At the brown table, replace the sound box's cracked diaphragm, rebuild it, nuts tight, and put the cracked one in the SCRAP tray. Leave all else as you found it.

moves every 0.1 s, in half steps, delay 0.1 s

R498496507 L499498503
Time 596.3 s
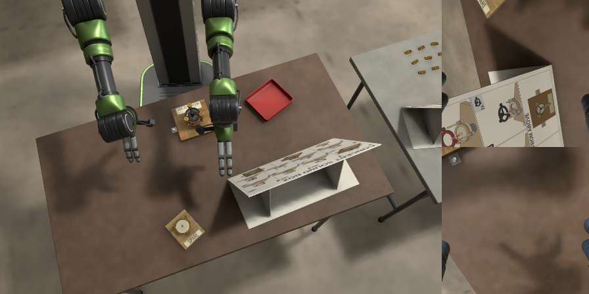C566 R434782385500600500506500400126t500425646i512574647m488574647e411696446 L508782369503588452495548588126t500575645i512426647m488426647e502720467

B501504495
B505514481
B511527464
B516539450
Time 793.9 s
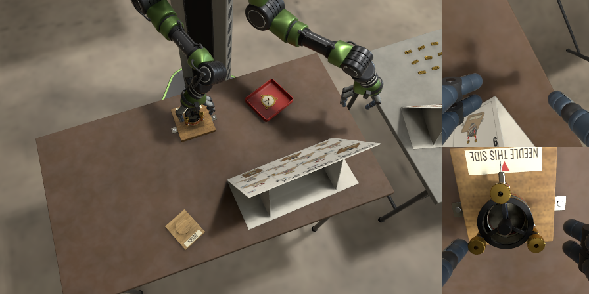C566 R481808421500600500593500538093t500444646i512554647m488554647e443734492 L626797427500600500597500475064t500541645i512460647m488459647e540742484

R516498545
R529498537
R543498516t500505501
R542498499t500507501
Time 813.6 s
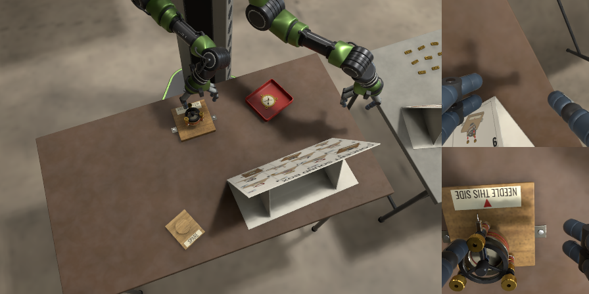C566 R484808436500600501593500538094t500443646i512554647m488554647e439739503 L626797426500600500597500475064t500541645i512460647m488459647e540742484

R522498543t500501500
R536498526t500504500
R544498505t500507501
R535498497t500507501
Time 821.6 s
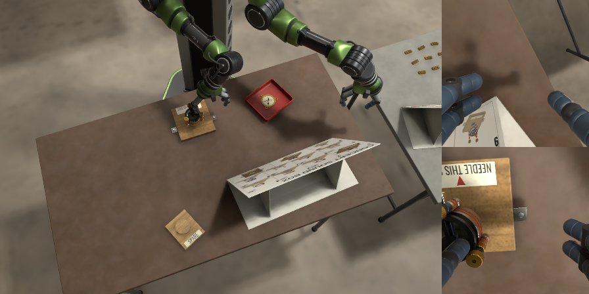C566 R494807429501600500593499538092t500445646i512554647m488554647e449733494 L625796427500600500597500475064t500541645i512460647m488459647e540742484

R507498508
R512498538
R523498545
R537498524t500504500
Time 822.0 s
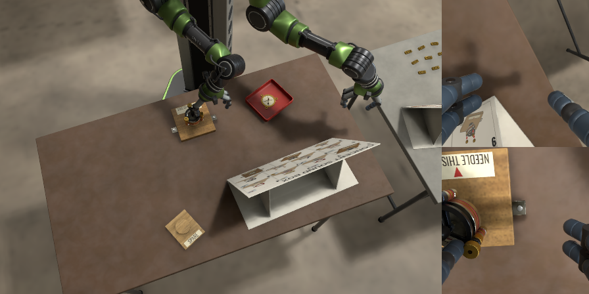C566 R496808429500600500593500538098t500440645i512554647m488554647e450731493 L626797426500600500597500475064t500541645i512460647m488459647e540742484

R547498498t500507501
R538496488t500507501
R518496492t500506501
R485498513
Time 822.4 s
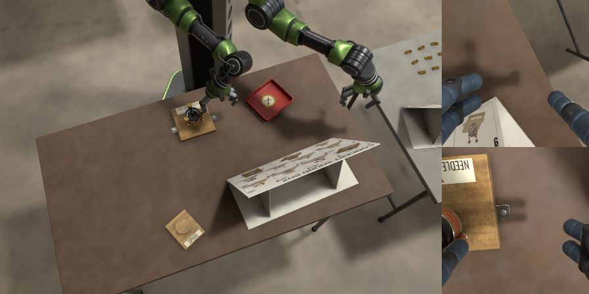C566 R503807430500600500593500537091t500446646i512554647m488554647e456728491 L626797427500600500597500475064t500541645i512460647m488459647e540742484

R456500535t500499500
R447498519
R455496491
R473498467
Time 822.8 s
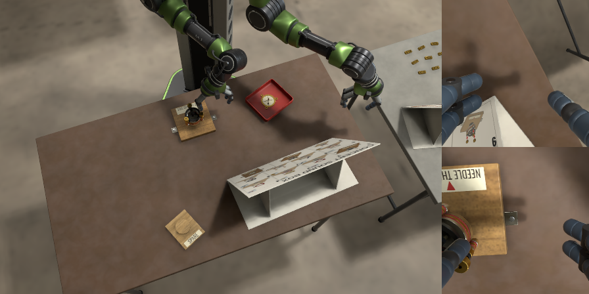C566 R496808433500600500593499538092t500446646i512554647m488554647e450733496 L625797427500600500597500475064t500541645i512460647m488459647e540742484

R489500457
R496500468
R497500484t500498500
hold
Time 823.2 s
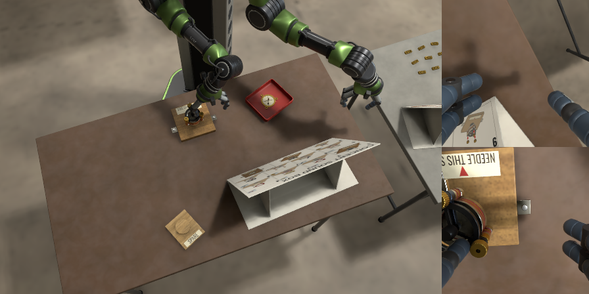C566 R494808426500600501593500538092t500446646i512554647m488554647e450731492 L626797427500600500597500475064t500541645i512460647m488459647e540742484

hold
hold
hold
hold
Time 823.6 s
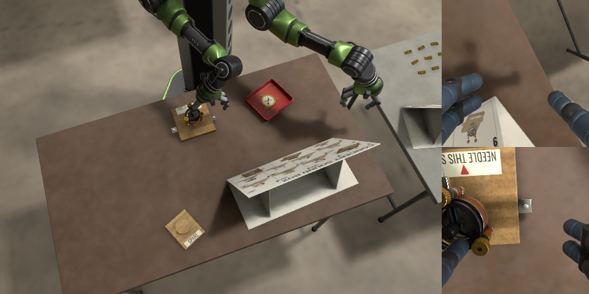C566 R494808426500600500593500538093t500445646i512554647m488554647e450731492 L625796427500600500597500475064t500541645i512460647m488459647e540742484

R507498508
R512498519
R520498531
R526498536
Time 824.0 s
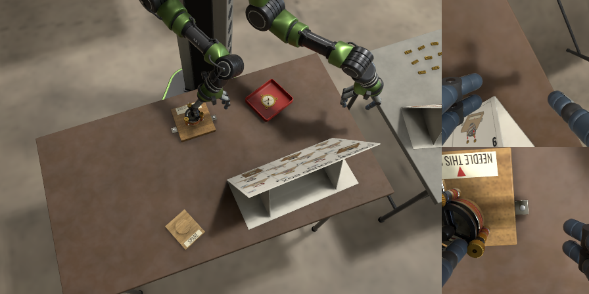C566 R495808428500600500593500538096t500442646i512554647m488554647e450732493 L626797427500600500597500475064t500541645i512460647m488459647e540742484

R539498517t500503500
R547498496t500505500
R538496488t500506500
R518494492t500505500
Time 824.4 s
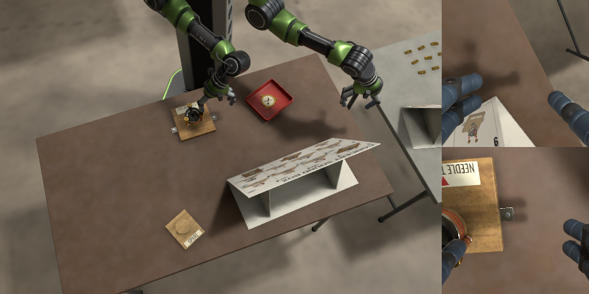C566 R501808431500600501593500536094t500443645i512554647m488554647e454730492 L625796427500600500597500475064t500541645i512460647m488459647e540742484

R484498516t500502500
R455502535t500499500
R447498519
R457496489
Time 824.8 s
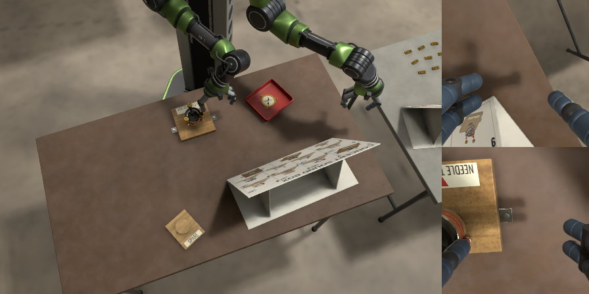C566 R499808433500600500593500538091t500446645i512554647m488554647e452731494 L626797426500600500597500475064t500541645i512460647m488459647e540742484

R478498457t500499500
R495500445
R505500471
R507498508
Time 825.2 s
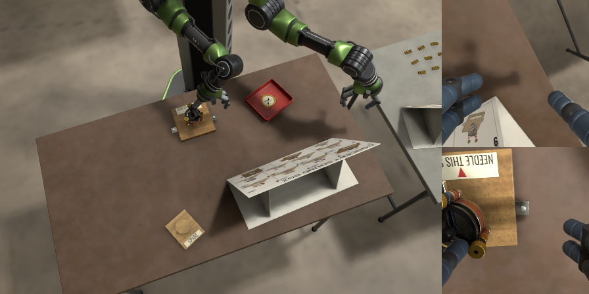C566 R495807426501600500593499538093t500445645i512554647m488554647e450731492 L625796427500600500597500475064t500541645i512460647m488459647e540742484

R512498538
R522498543
R537498524
R547498498t500507502
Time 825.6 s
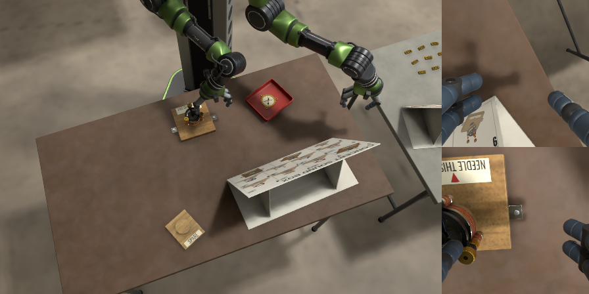C566 R498808431500600500593500538098t500439644i512554647m488554647e452731494 L625796427500600500597500475064t500541645i512460647m488459647e540742484

R538496488t500508502
R518496492t500507501
R485498513
R456502535t500499500
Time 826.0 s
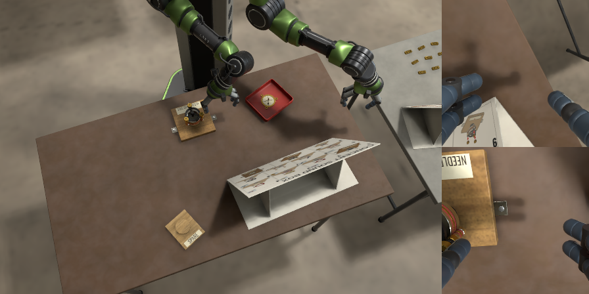C566 R502808431500600500593500537090t500448646i512554647m488554647e455729492 L626797427500600500597501475064t500541645i512460647m488459647e540742484

R447498519
R457496489t500497500
R476496457
R496498447
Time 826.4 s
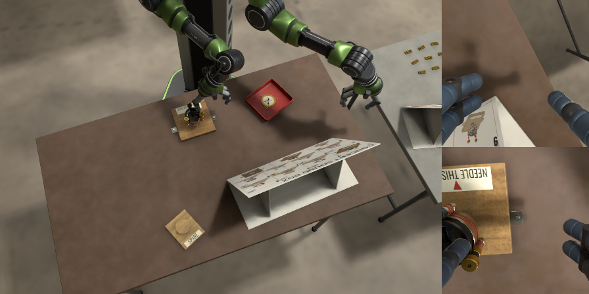C566 R495807431501600500593499538092t500445646i512554647m488554647e449733496 L625796427500600500597500475064t500541645i512460647m488459647e540742484

R505500471
R507500508
R512498538
R522498543t500501500
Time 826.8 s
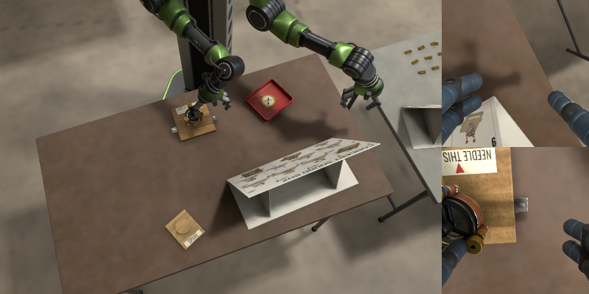C566 R495808427500600500593500538095t500442646i512554647m488554647e451731492 L626797426500600500597500475064t500541645i512460647m488459647e540742484

R537498524t500504500
R547498498t500507500
R538496488t500507500
R518496492t500506500
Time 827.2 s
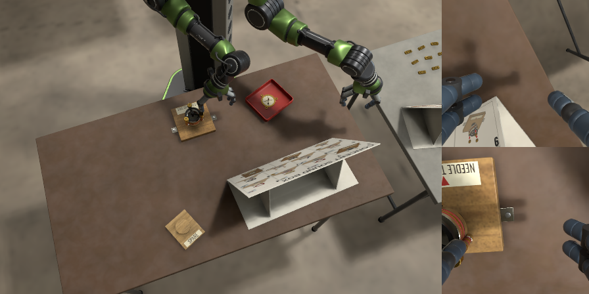C566 R502808431500600500593500537092t500445645i512554647m488554647e456728491 L625796428500600500597500475064t500541645i512460647m488459647e540742484

R484498516t500502500
R456500535t500499501
R447498519
R457496489t500498500
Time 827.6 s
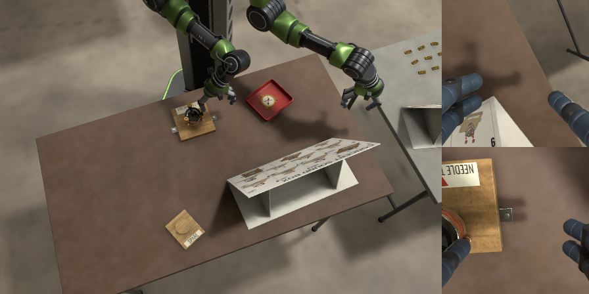C566 R499808433500600500593500538091t500446646i512554647m488554647e452731494 L626797426500600500597500475064t500541645i512460647m488459647e540742484

R478498457
R497500444
R505500471
R507498508
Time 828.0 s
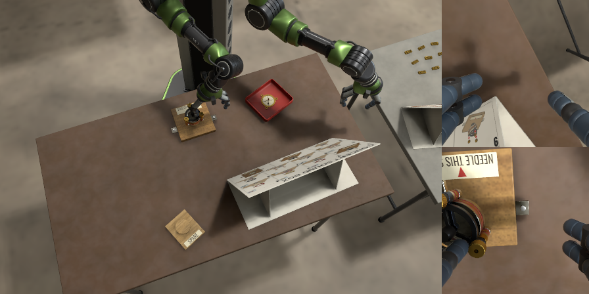C566 R495808425500600501593499538093t500445645i512554647m488554647e451730491 L626797427500600500597500475064t500541645i512460647m488459647e540742484

R512498538
R521498546
R538498526
R547496498t500507502
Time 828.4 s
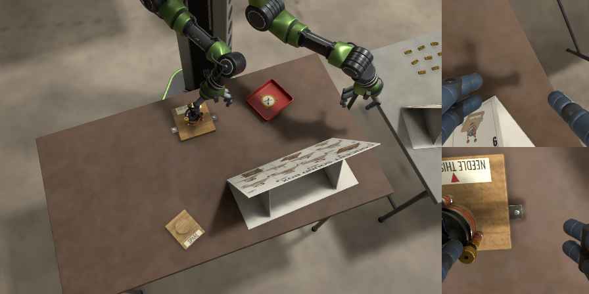C566 R497808431500600500593500538098t500439645i512554647m488554647e451732494 L625796427500600500597500475064t500541645i512460647m488459647e540742484

R538496488t500507502
R518496492t500506501
R483498514
R456500533t500499500
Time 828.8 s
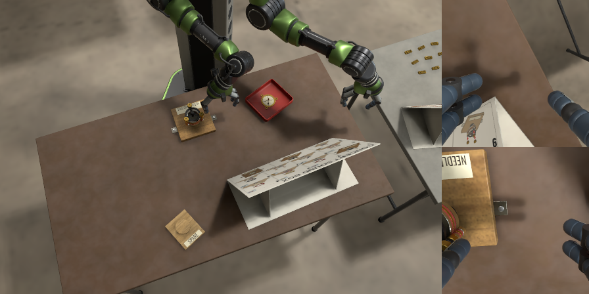C566 R503807430500600500593500537091t500447646i512554647m488554647e456728491 L626797427500600500597500475064t500541645i512460647m488459647e540742484

R447498519
R457498491
R477498459
R496500447
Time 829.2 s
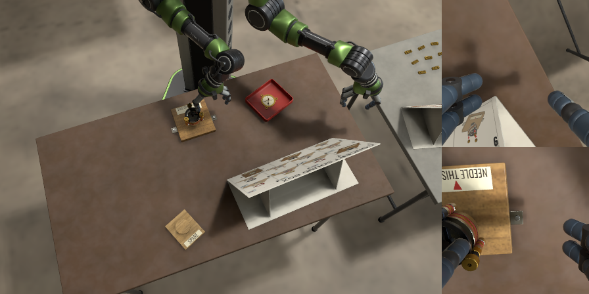C566 R495807431501600500593499538092t500445646i512554647m488554647e449733496 L625796427500600500597500475064t500541645i512460647m488459647e539742484

R505500469t500499500
R507500508t500499499
R513498536
R522496543
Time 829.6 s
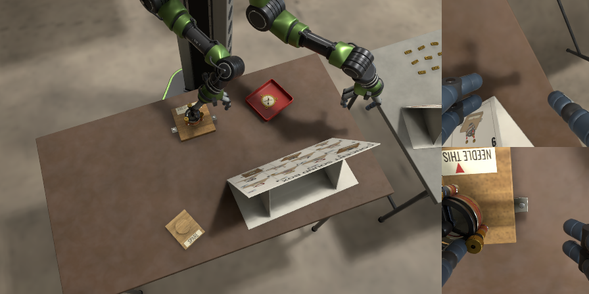C566 R496808428500600500593500538097t500441645i512554647m488554647e451731493 L626797426500600500597500475064t500541645i512460647m488459647e540742484

R536496526t500504500
R544496507t500507501
R535498497t500508501
R516498499t500508501
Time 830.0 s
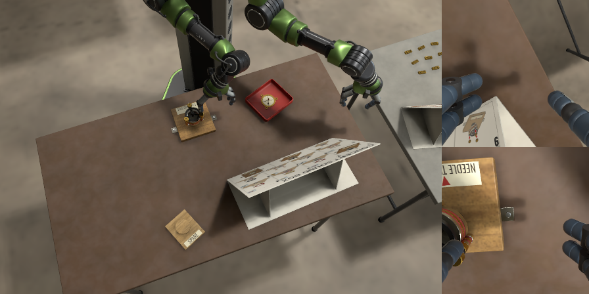C566 R501808432499600501593500536097t500440644i512554647m488554647e455729492 L625796427500600500597500475064t500541645i512460647m488459647e540742484

R490498509t500509502
R469498520t500508501
R453500511t500500501
R458498486t500497500
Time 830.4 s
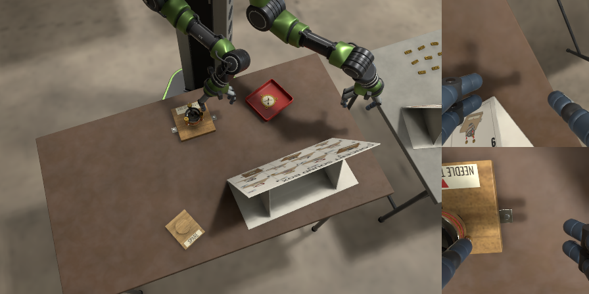C566 R498808433500600500593500538089t500448646i512554647m488554647e450733496 L626797426500600500597500475064t500541645i512460647m488459647e540742484

R474498458
R494498447
R504498472
R507498508
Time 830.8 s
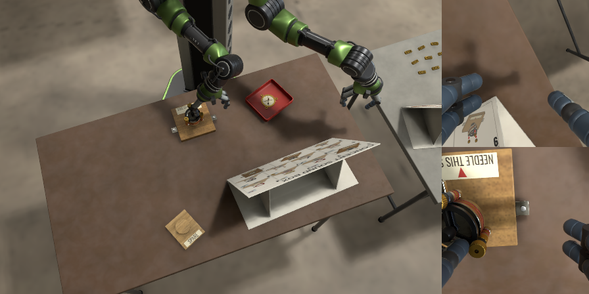C566 R495807426501600500593499538092t500445646i512554647m488554647e450731492 L625796427500600500597500475064t500541645i512460647m488459647e540742484

R513500536
R522498543t500501500
R534498529t500504500
R538496509t500507501
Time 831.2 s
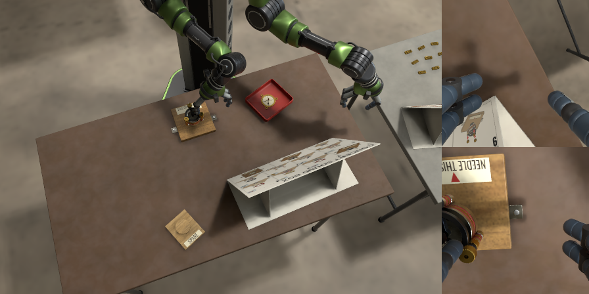C566 R498808431500600500593500538098t500439645i512554647m488554647e451731494 L625796427500600500597500475064t500541645i512460647m488459647e540742484

R532496494t500508501
R520498491t500508501
hold
Rt500508501
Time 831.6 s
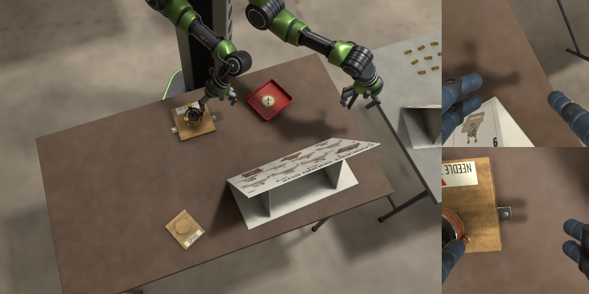C566 R501808432499600501593500536096t500441645i512554647m488554647e455729492 L626796427500600500597500475064t500541645i512460647m488459647e540742484

hold
R505496494i500497500m500497500
R498496507t500514501i500489500m500489500
R491494518i500489500
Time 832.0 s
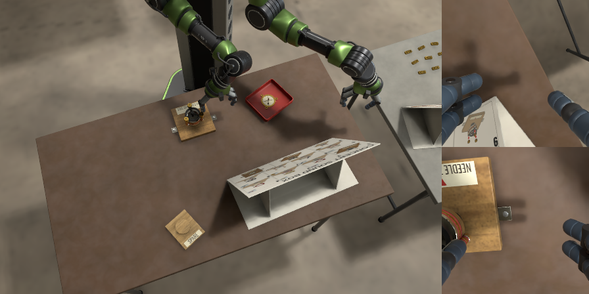C566 R501808431500600501593500535093t500443645i512553647m488553647e455729492 L625796427500600500597500475064t500541645i512460647m488459647e540742484

R490490520t500511500i500489500m500489500
R493482513t500511500i500488500m500489500
R503480501t500511500i500488500m500489500
R506482494500498500500t500512500i500488500m500488500
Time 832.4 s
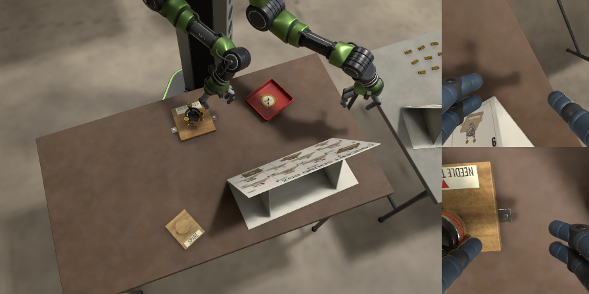C566 R500805433500600500593500538058t500462646i512536647m488537647e452732495 L626797427500600500597500475064t500541645i512460647m488459647e540742484

R503488491500490500500t500512500i500488500m500488500
R495494491500482500500t500513500i500488500m500487500
R484498490498470501500
R478498490498462501500t500505499i500496499m500496499
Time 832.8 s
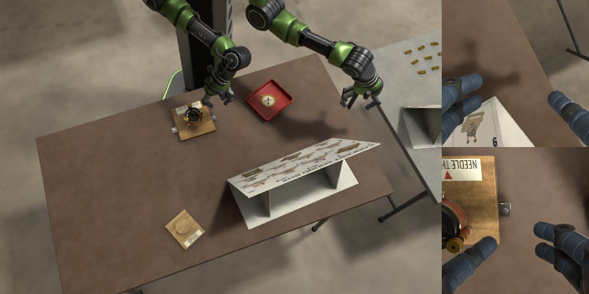C566 R501804431500600500590500544032t500475646i512524647m488525647e452731494 L626797427500600500597500475064t500541645i512460647m488459647e540742484

R477498488500458500500t500504500i500496500m500496500
R475498489500456500500t500503499i500498499m500497499
R477498488500456500500t500506498i500496499m500495499
R477500488497454499500t500502500i500499500m500499500
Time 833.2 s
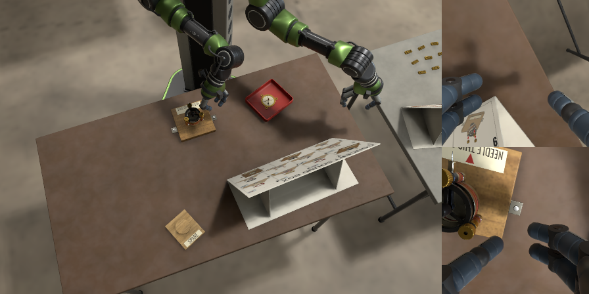C566 R496804429500600501573500569021t500481645i512520646m488519646e446735498 L625796427500600500597500475064t500541645i512460647m488459647e540742484

R477500488497456499500t500504499i500497499m500497499
R475498489497456499500t500499500i500500501m500500501
R475498489498456501500t500498501i500499501
R477498488500456500500i500500501
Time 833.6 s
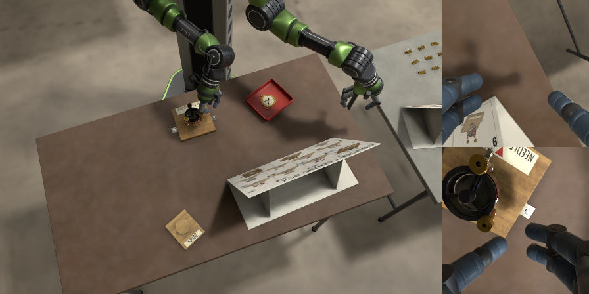C566 R492804426500600500551500586019t500482645i512518647m488518647e440738502 L626797427500600500597500475064t500541645i512460647m488459647e540742484

R477500488500456500500
R477498488499456498500
R477500488497454499500
R477498488497456499500
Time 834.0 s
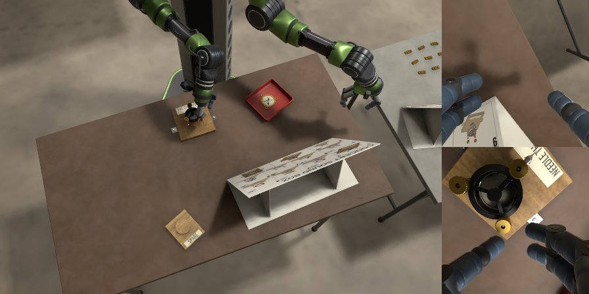C566 R489804424500600500529500596021t500481646i512518647m488518647e436740504 L626797427500600500597500475064t500541645i512460647m488459647e540742484

R481500491500462500500
R483500493500470500500
R491508497
R494518500
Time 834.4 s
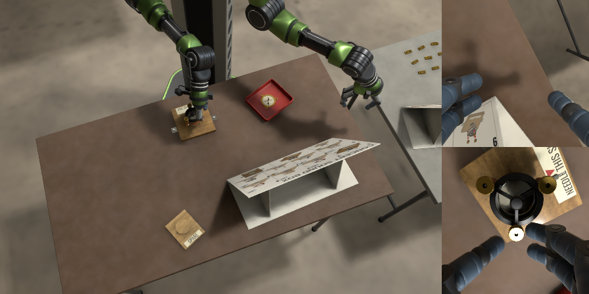C566 R486804422500600500506500600021t500481646i512518647m488518647e432741506 L625797427500600500597500475064t500541645i512460647m488459647e540742484

R499522503
R499518503
hold
hold
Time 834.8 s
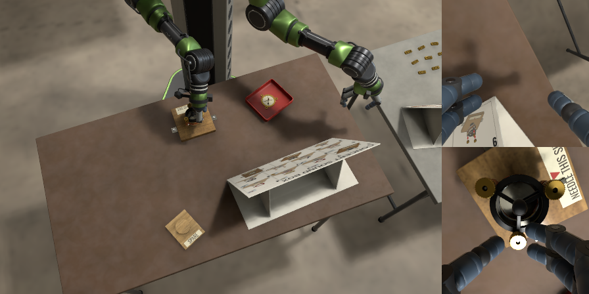C566 R486808422500600500505500600021t500481646i512518647m488518647e432741506 L626797427500600500597500475064t500541645i512460647m488459647e540742484

R499500503
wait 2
Rt500505500i500495500m500495500
Rt500506500i500494500m500494500
Rt500506500i500494500m500494500
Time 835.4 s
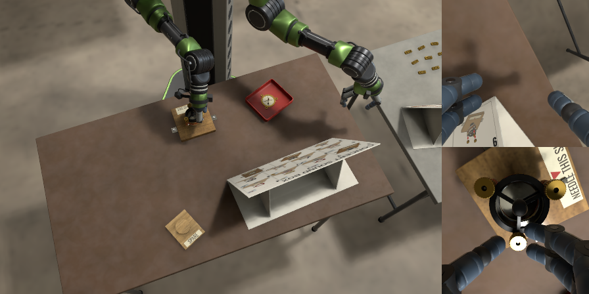C566 R486808422500600500505500600017t500483646i512516647m488516647e432741506 L626797427500600500597500475064t500541645i512460647m488459647e540742484

Rt500506500i500494500m500494500
Rt500506500i500499500m500494500
Rt500503499i500497499m500497499
Rt500507496i500494497m500494497
Rt500510495i500491496m500492496
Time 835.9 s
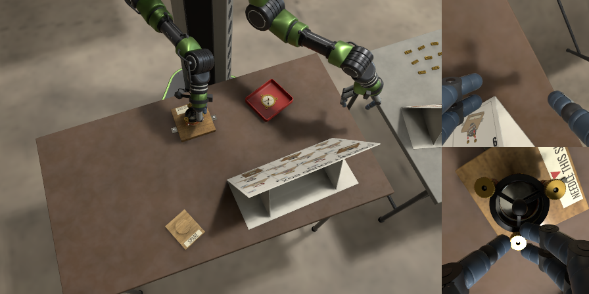C566 R486808422500600500505500600008t500487647i512513648m488512648e432741506 L626797427500600500597500475064t500541645i512460647m488459647e540742484

Rt500508496i500493497m500494497
R499498503500514500500
R497498503500528500500
R497498503500538500500
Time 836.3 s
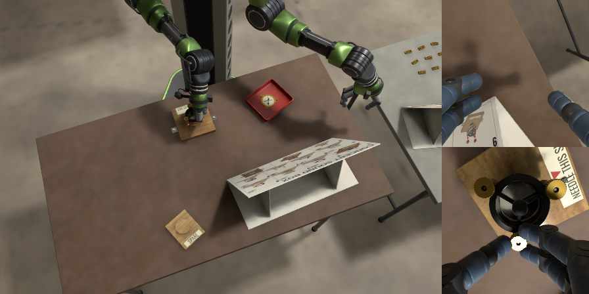C566 R486808422500600500510500600007t500488645i512512646m488511647e433741505 L626797427500600500597500475064t500541645i512460647m488459647e540742484

R497498503498542501500
R499498503498542501500
R499496503500542500500
R499496503500542500500
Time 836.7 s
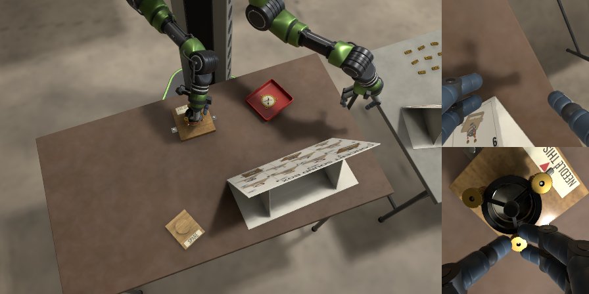C566 R485808422500600500531500595006t500488645i512511646m488512647e435740504 L626797427500600500597500475064t500541645i512460647m488459647e540742484

R499498503500542500500t500508497m500493497
R499498503500542500500t500507497m500494497
R499498503500542500500
R499496503500542500500t500508497m500493497
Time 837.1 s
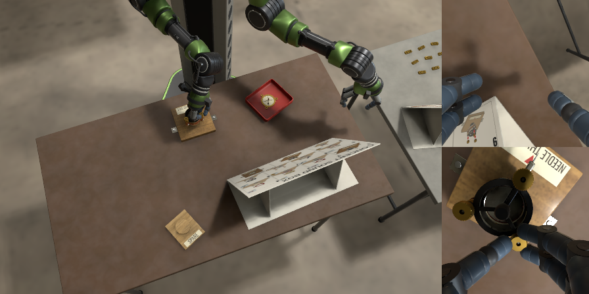C566 R485808422500600500555500584006t500488645i512510646m488511646e438738501 L625797427500600500597500475064t500541645i512460647m488459647e540742484

R499496503500542500500
R499498503500542500500t500509496i500494497m500492497
R499498503500544500500t500510496m500491497
R499496503500544500500i500494498
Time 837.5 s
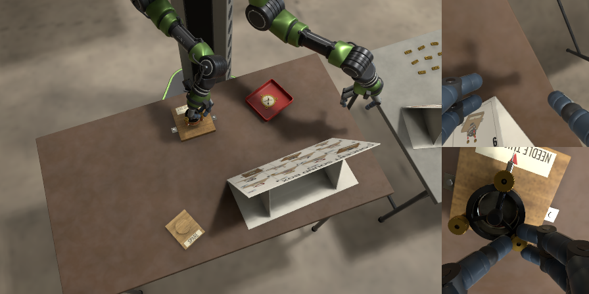C566 R485808422500600500575500567005t500489645i512510646m488512646e441736497 L625797427500600500597500475064t500541645i512460647m488459647e540742484

R499496503500542500500
R499498503502542499500
R499498503502540499500
R501496502501528502500
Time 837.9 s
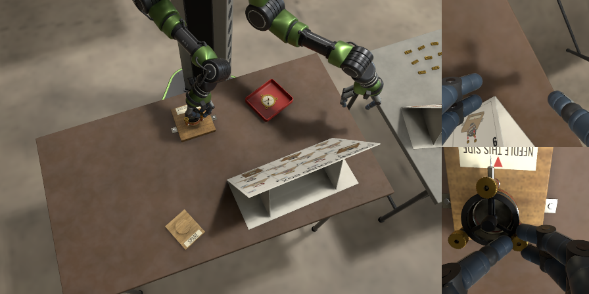C566 R485808422500600500591500542005t500489645i512509646m488512647e445733492 L625797427500600500597500475064t500541645i512460647m488459647e540742484

hold
R501498502500504500500
hold
hold
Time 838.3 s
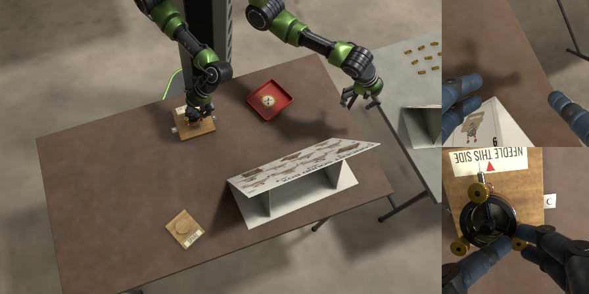C566 R485808422500600500594500533005t500488645i512509646m488512647e446733491 L625797427500600500597500475064t500541645i512460647m488459647e540742484

Rt500507497i500497498m500493497
R501498502500498500500t500503499i500499499m500497499
Rt500499500i500501500m500501500
Rt500498500i500502500m500502500
R498496501t500497500i500503500m500504500
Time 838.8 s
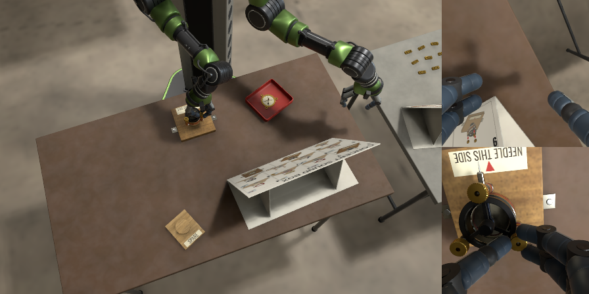C566 R485808422500600500594500534007t500487645i512510646m488512647e446733491 L625797427500600500597500475064t500541645i512460647m488459647e540742484

R498496501t500496500i500504500m500505500
R497488503t500495500i500507500
R497480503i500507500
R494476506500490500500t500498500i500505501
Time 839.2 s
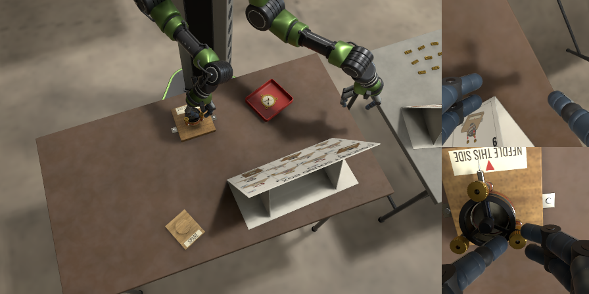C566 R485807422500600500594500534016t500483645i512515646m488517647e446733491 L626797427500600500597500475064t500541645i512460647m488459647e540742484

R490480509500476500500i500501501
R487488512500464500500
R486494515500458500500i500499500
R483496514498456501500
